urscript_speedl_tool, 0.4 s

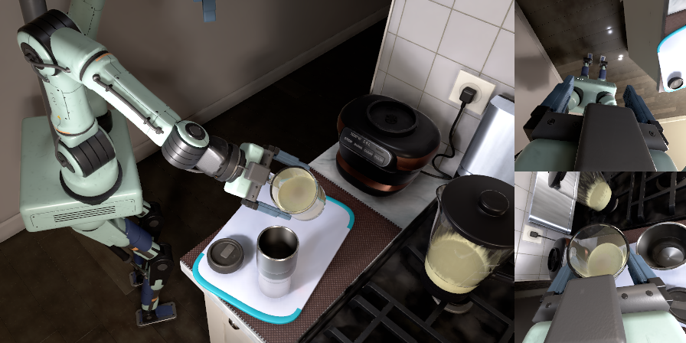R 79 649 568, 85 53 2, -35 58 -73, 88. L -116 515 1030, 0 100 0, 32 0 -95, 94. Camera 868, 1 72 69, 100 -2 0

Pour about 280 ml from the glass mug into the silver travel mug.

speedl(in_tool([0.027, 0.016, -0.015, 0.21, 0.01, 0.27]), a=5) # right
rq_move(42) # right
speedl(in_tool([0.000, 0.000, 0.000, 0.00, 0.00, 0.00]), a=5) # left
rq_move(0) # left
